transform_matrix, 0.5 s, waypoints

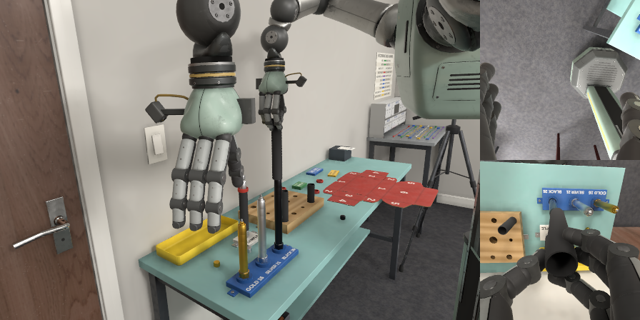R 444 -90 387, -1 8 -100, 24 97 8, 21, tips 0 -19 144, 23 12 146, 0 20 146, -23 -8 140. L 406 420 367, 0 0 -100, 0 -100 0, 126, tips 0 76 145, 23 -74 147, 0 -74 147, -23 -74 147. Base. Camera 241 795 524, 32 -91 -26, -95 -32 -4
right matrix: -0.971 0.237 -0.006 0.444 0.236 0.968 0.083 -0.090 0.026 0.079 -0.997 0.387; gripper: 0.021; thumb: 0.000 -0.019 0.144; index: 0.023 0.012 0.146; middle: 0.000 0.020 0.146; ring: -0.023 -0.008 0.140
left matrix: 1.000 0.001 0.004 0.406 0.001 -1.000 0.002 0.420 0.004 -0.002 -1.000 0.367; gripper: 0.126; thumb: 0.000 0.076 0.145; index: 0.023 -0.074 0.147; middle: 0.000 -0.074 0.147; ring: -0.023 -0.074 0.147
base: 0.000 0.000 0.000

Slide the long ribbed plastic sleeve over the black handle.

right matrix: -0.971 0.238 -0.006 0.444 0.236 0.968 0.084 -0.096 0.026 0.080 -0.996 0.384; gripper: 0.006; thumb: 0.000 0.002 0.135; index: 0.023 -0.008 0.137; middle: 0.000 -0.001 0.138
left matrix: 1.000 0.000 0.004 0.407 0.000 -1.000 0.003 0.420 0.004 -0.003 -1.000 0.367
